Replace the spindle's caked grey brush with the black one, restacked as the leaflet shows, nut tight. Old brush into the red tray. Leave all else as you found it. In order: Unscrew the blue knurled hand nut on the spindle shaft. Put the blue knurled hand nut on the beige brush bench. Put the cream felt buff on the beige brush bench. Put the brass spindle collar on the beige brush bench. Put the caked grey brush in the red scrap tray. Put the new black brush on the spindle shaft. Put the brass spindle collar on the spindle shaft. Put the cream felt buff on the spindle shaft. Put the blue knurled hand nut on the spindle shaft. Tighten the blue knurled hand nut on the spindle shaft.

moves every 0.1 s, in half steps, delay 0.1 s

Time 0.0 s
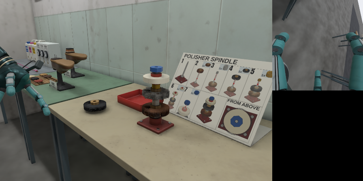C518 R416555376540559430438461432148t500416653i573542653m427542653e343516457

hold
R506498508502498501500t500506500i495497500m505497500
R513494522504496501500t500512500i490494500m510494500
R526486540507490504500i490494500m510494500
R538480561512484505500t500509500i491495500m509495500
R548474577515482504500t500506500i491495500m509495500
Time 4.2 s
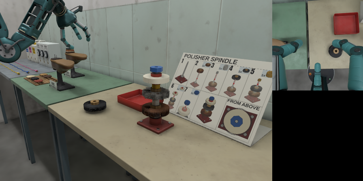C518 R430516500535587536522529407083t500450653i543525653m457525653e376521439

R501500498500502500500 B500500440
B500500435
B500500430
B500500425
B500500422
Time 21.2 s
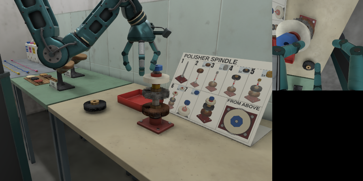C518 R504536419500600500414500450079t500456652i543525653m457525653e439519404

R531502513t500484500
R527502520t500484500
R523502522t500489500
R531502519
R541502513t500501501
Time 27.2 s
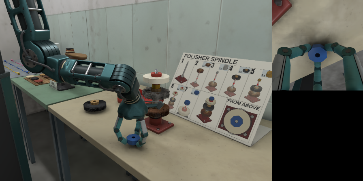C518 R497593397500600500464500407040t500472652i524514652m475514652e428521398

hold
hold
R500502500500498500500t500510496i487492494m513492494
R500502500500496500500t500499500i499500500m501500500
R500502500500496500500i501500500m499500500
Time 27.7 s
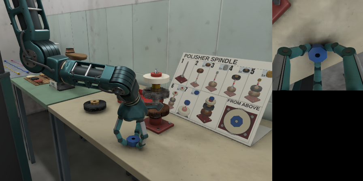C518 R497594397501600500464500407040t500472652i524514652m475514652e428521398

R500500500500496500500t500499500i501501500m499501500
R500500500500496500500t500499500i501501500m499501500
R500496500500496500500t500498500i502501500m498501500
R500482500t500491500i508505500m492504500
R500468500t500485500i513507500m488507500
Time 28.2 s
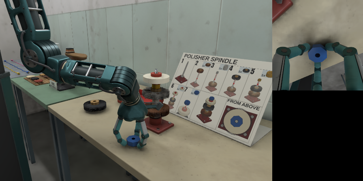C518 R497594397501600500468500405045t500469652i527515652m473516652e429521398

R497460500t500482500i516509500m485509500
R497454500500500494500t500482500i516509500m484509500
R497448497499500483500t500482500i517510500m483510500
R494440498499500473500t500486500i514508500m486508500
R494430498499500467500t500491500
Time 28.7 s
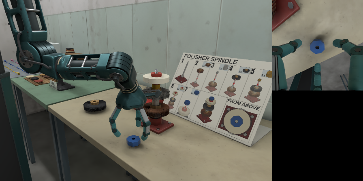C518 R497583396507600499468501405092t500445652i547527653m453527653e424522399

R494420500500500463500
R500408506500500463500
R505400512500500463500
R512398523502500473500
R520396532504500483500
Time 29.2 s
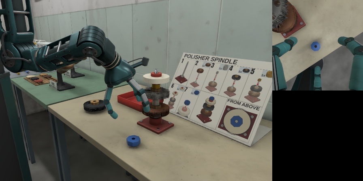C518 R497562397535594498470510405112t500436652i556532652m444532652e409522404

R530402546507500495500
R539414556509500508500
R547430568509498521500
R552444575506498531500
R552462578502500535500
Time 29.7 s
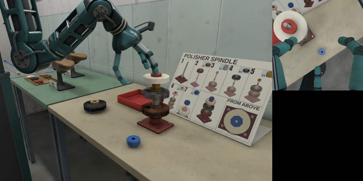C518 R505535411539592503470516406112t500436652i556532652m444532652e424522400

R549480575499500538500
R543496567496500536500
R538506558494500532500
R523520538495500522500
R511532517497500513500
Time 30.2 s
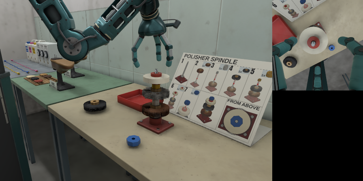C518 R517531429506600501467503406112t500436652i556532652m444532652e455513406

R503550505
R500564500
R498556499
R500538500
R500518500
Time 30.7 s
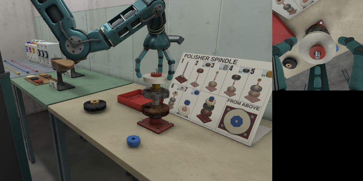C518 R519543432500600500467500406112t500436652i556532652m444532652e453514407

R500508500500500500500
hold
hold
Rt500506500i497499500m503499500
Rt500508500i493496500m507496500
Ri489494500m511494500
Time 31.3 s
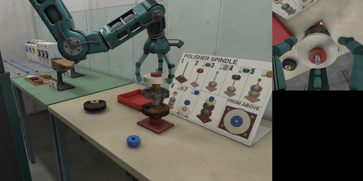C518 R519547432500600500467500406111t500437652i555532652m445532652e452514406

Rt500508500
Rt500502500
Rt500511500i485491499m516491499
Rt500520498i474485495m527484495
Rt500521497i472484494m529483494
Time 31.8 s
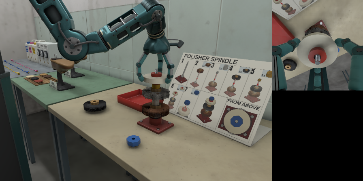C518 R519547432500600500467500406095t500444652i548528652m452528652e452514406

R500496500t500521497m528484494
R500484500
R500468500
R500446500
R500432500
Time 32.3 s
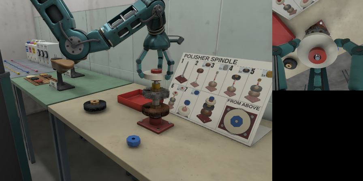C518 R519542432500600500467500406092t500445652i547527652m453527652e453513407

R501434498
R502446494
R508466475500502500500
R517486452500504500500
R525512427502506501500
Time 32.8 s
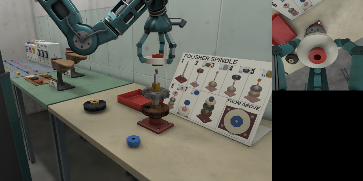C518 R519529429501600500466500406092t500445652i547527652m453527652e460510406

R529532412500506503500
R530550411499508502500
R530560418498508499500
R525574427498506499500
R521582434498506499500
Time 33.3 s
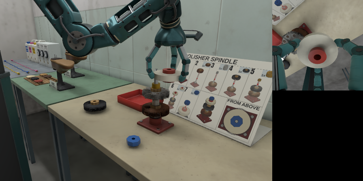C518 R527540406500600500460500409092t500445652i547527652m453527652e461509397

R518590442498506499500
R517594449500508497500
R513600459501508498500
R511604468500506500500
R509606476498506499500
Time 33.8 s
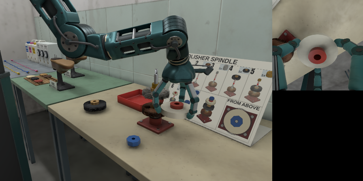C518 R532566392499600501454500411092t500445652i547527652m453527652e459510391

R507602482498506499500
R502588491498506499500
R501572498
R502550501500502497500
R502530501
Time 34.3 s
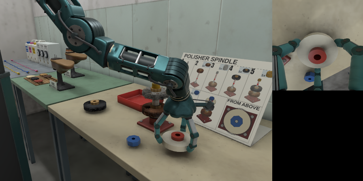C518 R533589389499600500450500413092t500445652i547527652m453527652e465506389

hold
R500502500
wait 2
Rt500515499i480488497m521487497
Rt500505500i493496500m507496500
Rt500499500i501500500m499500500
Rt500499500i501501500m499501500
Rt500498500i501501500m499501500
Rt500498500i502501500m498501500
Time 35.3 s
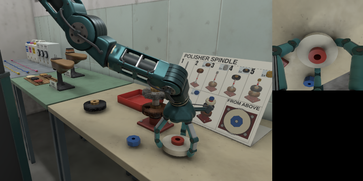C518 R533592389500600500450500414096t500444653i548528652m451528653e467504388

Rt500495500i505503500m495503500
Rt500495500i505503500
Rm497502500
hold
R500498500
R500484500
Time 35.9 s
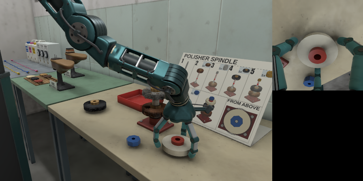C518 R533592389500600500450500414108t500437653i554531653m446531653e467504388

R500470500
R500462500
R497464500
R500478500
R500494500
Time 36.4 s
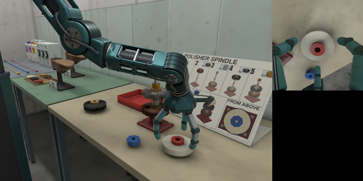C518 R533584389500600500450500414108t500437653i554531653m446531653e463507389

hold
hold
R500490500500500497500t500509500i495497500m504497500
R499478502499498492500t500514500i490494500m509495500
R496464505497498482500t500513500i490494500m510494500
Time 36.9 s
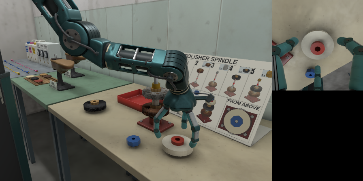C518 R533582389502600500450501414103t500441653i552530653m448530653e462508389

R492454509496496473500i490494500m510494500
R490444518499496467500i490494500m510494500
R488438524498496465500t500503500i490494500m510494500
R485430534498494465500t500508500i490494500m511494500
R484424541500492466500t500512500i489494500m511494500
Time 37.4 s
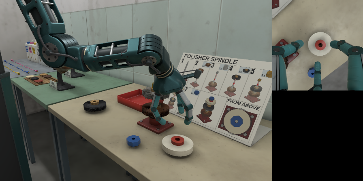C518 R531568393529596498454512412072t500453653i537521653m463521653e445517394

R482420550502492473500t500512500i494497500m506497500
R479418556503492481500t500511500i495497500m505497500
R479418563504492495500t500506500i497498500m503498500
R480422567504492508500t500502499i496498499m504498499
R482430568503492521500t500508497i488493496m513493496
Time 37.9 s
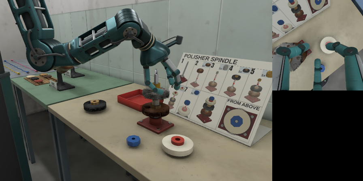C518 R526546408544590502463520409047t500468653i528516653m472516653e433520399

R482438568501492530500t500501500i499500500m501500500
R483450564499492536500
R484462560498494537500
R485476558496496536500
R486488551494496532500
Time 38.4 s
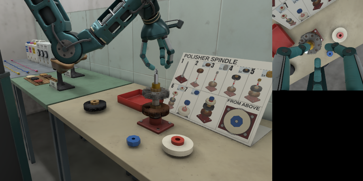C518 R521532425516599503465509407043t500470652i526515652m474515652e449515403

R490506534494496523500
R495522519496498515500
R498546509499498507500
R500564500
R500574497
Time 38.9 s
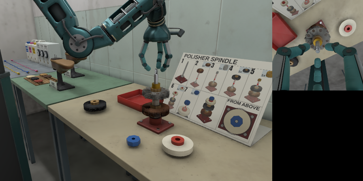C518 R519539432500600500467500406044t500469653i526515652m474515653e456512407

R500570500
R500554500
R500536500
R500516500
R500504500
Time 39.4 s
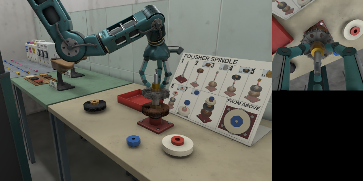C518 R519553432500600500467500406044t500469653i526515652m474515653e450515406

hold
hold
Rt500506500i495497500m505497500
Rt500511500i491495500m510494500
Rt500504498i495497498m505497498
Rt500501500i499499500m501499500
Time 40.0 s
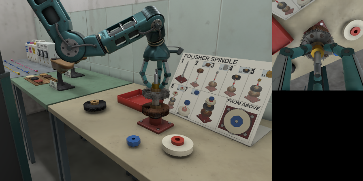C518 R519553432501600500467500406036t500474653i523513653m477513653e450515406

Rt500501500i499500500m501500500
Rt500507499i493496498m508495498
Rt500513495i485492493m515491493
Rt500517492i480488489m521488488
R500492500
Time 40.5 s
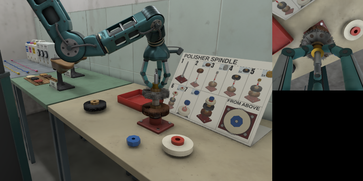C518 R519553432500600500467500406026t500478652i519511651m481511652e450515406

R500476500t500515493m519489489
R500454500
R500436500
R501426498
R500424500
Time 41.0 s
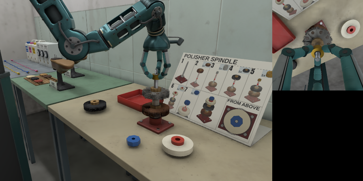C518 R519542432501600500467500406025t500479652i518511651m482511652e453514406

R495436503
R485458508
R466482516
R439506530
R419530537
